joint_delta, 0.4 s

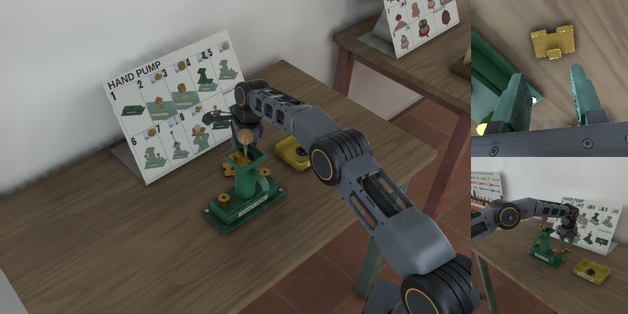R joints 32 70 37 10 71 -74, 627 -318 80, 13 11 -99, 63 -78 0, 42. Torso joints 484. Camera 161 577 1009, 34 -64 -69, -88 -47 0

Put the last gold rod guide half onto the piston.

R511538480501482487500
